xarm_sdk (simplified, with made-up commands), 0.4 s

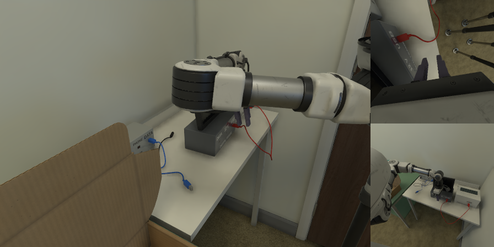R 519 -272 105, -21 -4 -98, -94 28 19, 23. Base. Camera 456 534 520, 30 -83 -46, -95 -31 -4
arm.set_servo_cartesian([519.1, -272.0, 104.9, 169.1, -5.7, -105.6])
arm.set_gripper_position(176)
base.move(0.0, 0.0, 0.0)

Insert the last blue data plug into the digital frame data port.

arm.set_servo_cartesian([550.0, -167.0, 98.0, 163.6, -3.6, -144.1])
base.move(0.1, 0.0, 0.0)
